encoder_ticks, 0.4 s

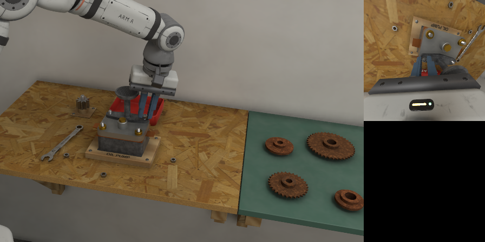R joints 32 26 93 9 69 116, 520 -251 105, -4 19 -98, -47 86 18, 13. Torso joints 358. Camera -359 -632 685, 81 26 -53, 34 -94 6
2412,2344,3106,2146,2829,3367,13,358

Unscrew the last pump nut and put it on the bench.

2412,2344,3106,2146,2829,2735,11,358
